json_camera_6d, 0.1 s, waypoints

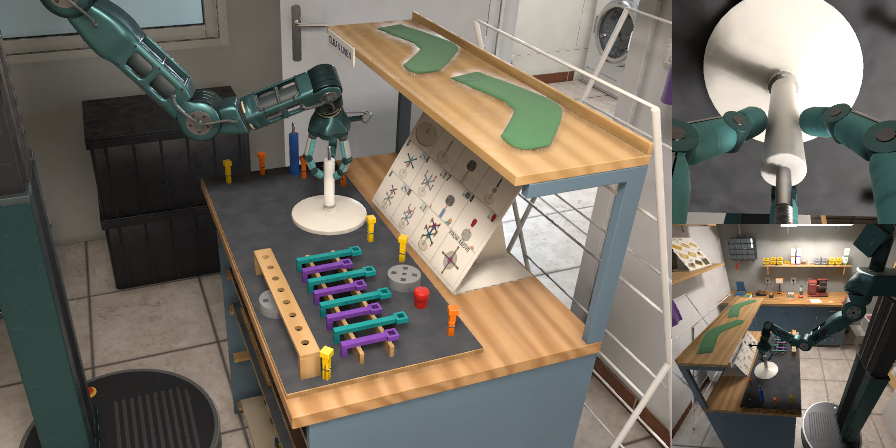R -16 -123 1593, -1 86 50, -15 50 -86, 26, tips 0 -22 152, 18 10 152, -19 11 153. Base. Camera 834, 1 -86 -51
{"arm": {"position": [-0.016, -0.123, 1.593], "rotation": [0.989, 0.083, -0.125, -0.150, 0.496, -0.855], "gripper": 0.026, "thumb": [0.000, -0.022, 0.152], "index": [0.018, 0.010, 0.152], "middle": [-0.019, 0.011, 0.153]}, "base": [0.000, 0.000, 0.000]}

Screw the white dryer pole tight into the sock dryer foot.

{"arm": {"position": [-0.015, -0.123, 1.593], "rotation": [0.960, -0.136, 0.247, 0.281, 0.492, -0.824], "gripper": 0.023, "thumb": [0.000, -0.019, 0.152], "index": [0.015, 0.008, 0.153], "middle": [-0.016, 0.009, 0.153]}, "base": [0.000, 0.000, -0.001]}
